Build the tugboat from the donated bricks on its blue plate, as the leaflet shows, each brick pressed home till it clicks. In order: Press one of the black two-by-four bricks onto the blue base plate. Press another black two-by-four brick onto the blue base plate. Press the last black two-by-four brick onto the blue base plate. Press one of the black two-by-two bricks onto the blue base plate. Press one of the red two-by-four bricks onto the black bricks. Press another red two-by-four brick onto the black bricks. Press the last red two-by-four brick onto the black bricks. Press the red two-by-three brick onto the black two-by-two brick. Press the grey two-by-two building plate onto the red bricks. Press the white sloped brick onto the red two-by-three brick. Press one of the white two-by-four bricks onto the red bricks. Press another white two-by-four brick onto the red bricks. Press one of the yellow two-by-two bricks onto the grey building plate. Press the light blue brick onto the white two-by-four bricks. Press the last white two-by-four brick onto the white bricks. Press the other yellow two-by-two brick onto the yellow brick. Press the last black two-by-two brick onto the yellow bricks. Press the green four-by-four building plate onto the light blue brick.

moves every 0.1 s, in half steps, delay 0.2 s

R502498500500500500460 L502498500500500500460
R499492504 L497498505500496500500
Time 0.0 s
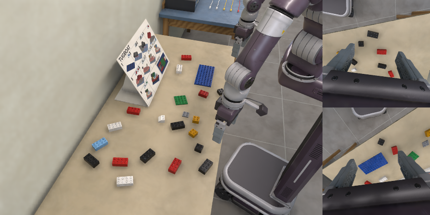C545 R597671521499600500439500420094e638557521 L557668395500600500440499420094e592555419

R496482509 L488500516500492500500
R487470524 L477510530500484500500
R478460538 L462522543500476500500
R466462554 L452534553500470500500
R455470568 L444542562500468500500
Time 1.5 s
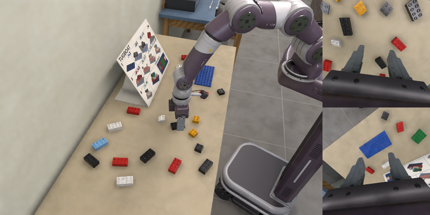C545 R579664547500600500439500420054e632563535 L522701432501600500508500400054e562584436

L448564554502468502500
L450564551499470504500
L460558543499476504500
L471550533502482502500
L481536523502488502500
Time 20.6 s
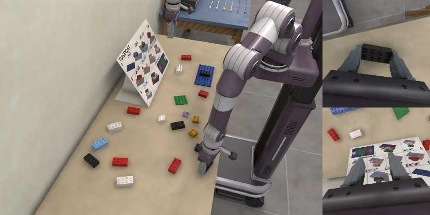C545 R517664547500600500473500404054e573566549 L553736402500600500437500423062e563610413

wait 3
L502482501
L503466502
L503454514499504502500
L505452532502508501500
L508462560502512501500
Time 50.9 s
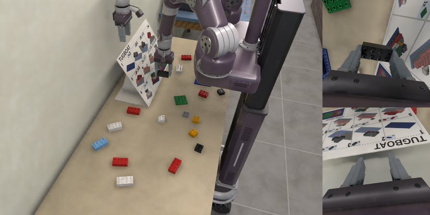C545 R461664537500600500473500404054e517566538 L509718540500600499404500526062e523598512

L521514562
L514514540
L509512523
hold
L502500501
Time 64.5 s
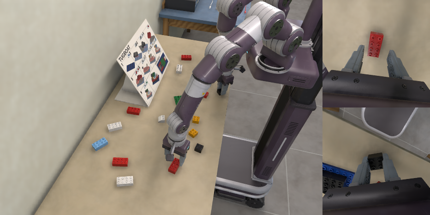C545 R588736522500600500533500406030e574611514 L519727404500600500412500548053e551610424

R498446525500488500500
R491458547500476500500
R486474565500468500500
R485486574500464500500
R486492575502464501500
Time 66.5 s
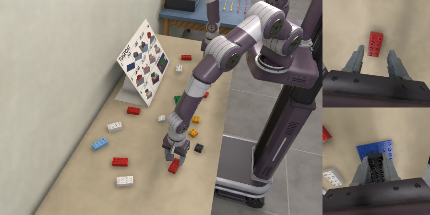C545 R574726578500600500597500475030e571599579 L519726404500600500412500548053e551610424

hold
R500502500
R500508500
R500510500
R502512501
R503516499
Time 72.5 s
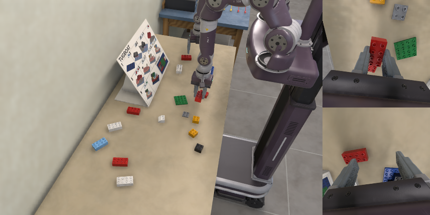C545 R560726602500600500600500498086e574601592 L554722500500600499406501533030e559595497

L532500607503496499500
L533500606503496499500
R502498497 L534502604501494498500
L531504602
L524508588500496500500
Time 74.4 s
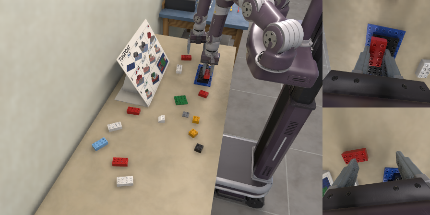C545 R560726602500600500600500498086e575601591 L571726549500600500403500525030e579602531

R501496496 L501498496
hold
L501498496
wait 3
L500506500503500499500
L498512499
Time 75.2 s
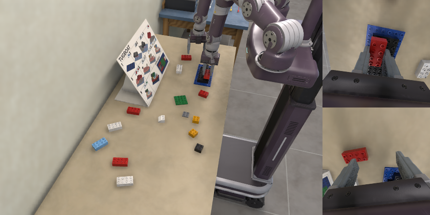C545 R559726602500600500600500498086e575601591 L571726549500600500403500525030e578602531

L498512499
L500506500
L501502498
hold
hold
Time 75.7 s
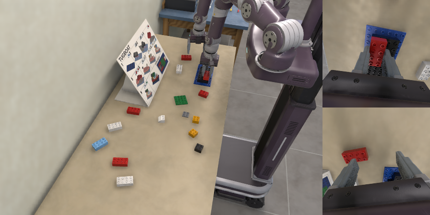C545 R559726602500600500600500498086e575601591 L570728549500600501403500525030e578604531

L502506497
L502512497
L502516497
L502520497
hold
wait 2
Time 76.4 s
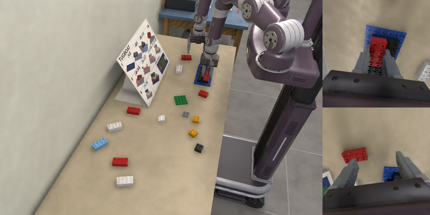C545 R560726602500600500600500498086e575601591 L570729549500600501403500525030e578605531

L502510497
L502506497
L502502497
L502500497500500500510
hold
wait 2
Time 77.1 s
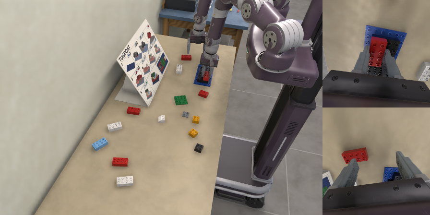C545 R559726602500600500600500498086e575601591 L570729549500600501403500525041e578605532

L501498498
hold
L501498498
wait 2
L501482498
L499464494497500501500
L489460476497498501500
L477466456500498500540
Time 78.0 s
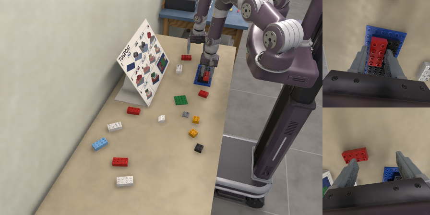C545 R559726602500600500600500498086e575601591 L570728549500600501403500525040e578604531

L463476432500498500540
L453486416500496500540
L448492405500496500500
L446496404498496499500
L446498404498496499500
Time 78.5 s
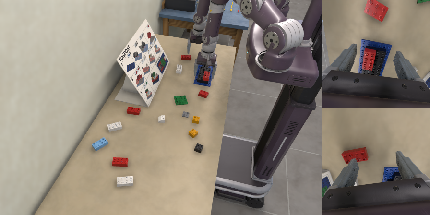C545 R559726602500600500600500498086e575601591 L562720536500600500403500523085e569595524

L448500405500494500500
L445500406
L442500406500496500500
L446502404500496500500
L446502404499494502500
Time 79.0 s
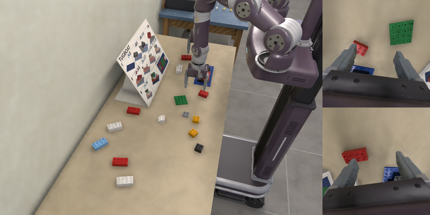C545 R559726602500600500600500498086e575601591 L547720510500600501402500519085e551593507

L443500405
L442500406499496502500
L445500406500494500500
L442500406
L442502406500496500500
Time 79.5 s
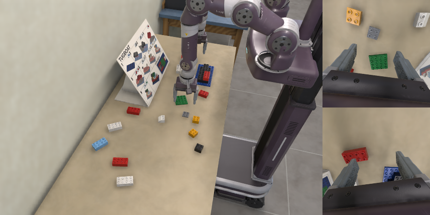C545 R559726602500600500600500498086e575601591 L532721484500600500401500515085e538594482

L439500407500494500500
L440500405
L441500404499496502500
L444502403499494502500
L446502404
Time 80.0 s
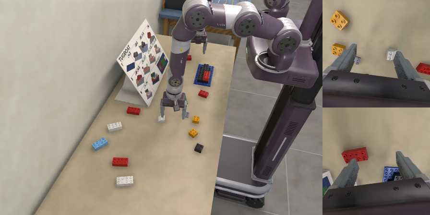C545 R559726602500600500600500498086e575601591 L517721459501600501401501511085e533596458

L444500403499496502500
L443502405499496502500
L446504407499496502500
L449506411499496502500
L456510425497496501500
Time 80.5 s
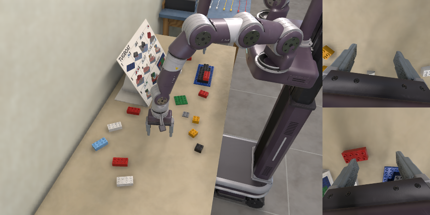C545 R559726602500600500600500498086e575601591 L502722433501600501400501507085e534603440

L467512442
L478512464499498502500
L489512481
L496508492
hold
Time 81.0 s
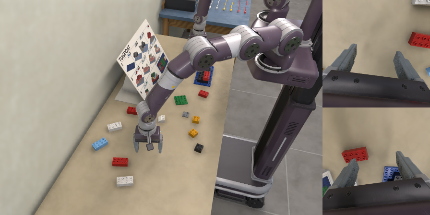C545 R559726601500600500600500498086e575601591 L492725415501600501400501504085e535616431

hold
hold
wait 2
L502498504
hold
hold
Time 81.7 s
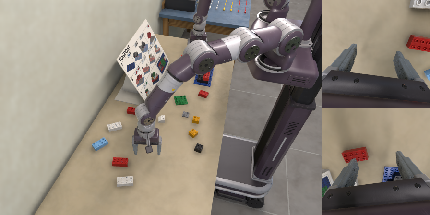C545 R559726602500600500600500498086e575601591 L491726414501600500400501504085e535618431

hold
B504502500
B515506500
B529512500
B540516500
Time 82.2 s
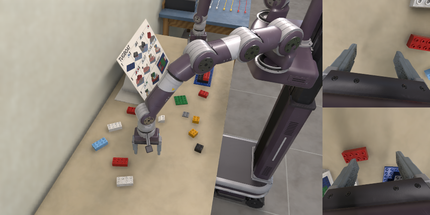C545 R559726601500600500600500498086e574601591 L491726414500600500400500504085e535618431

B546519500
B545519501
B537516501
B525510500
B511504500
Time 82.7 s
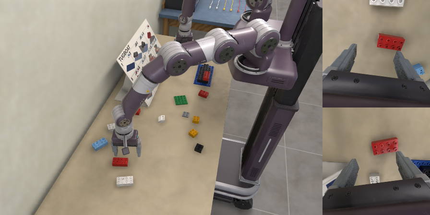C545 R536726599501600500600499498086e552601588 L468727411501600500400501504085e513619428

hold
R506498502 L508492503499500502500
hold
hold
hold
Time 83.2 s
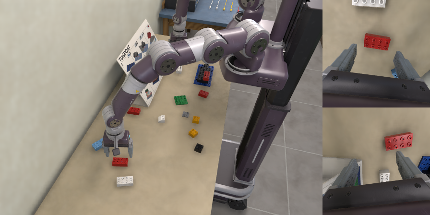C545 R531725598500600500600500498086e546601587 L462726410500600500400500504085e506617427

hold
hold
hold
hold
L502502497
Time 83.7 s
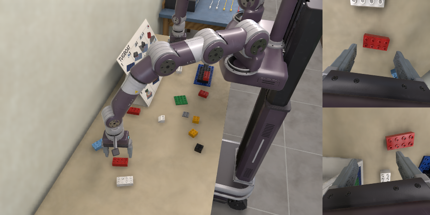C545 R530726598500600500600500498086e545601587 L462726410500600500400500504085e506618427

L503508492
L504516491499498502500
L506524492
L504530493500498500500
L504532498
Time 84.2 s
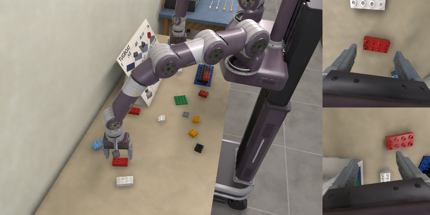C545 R530726598500600500600500498086e545601587 L462729409500600500400500503085e507622426

L502524501
L502512501499500502466
hold
L503500499
hold
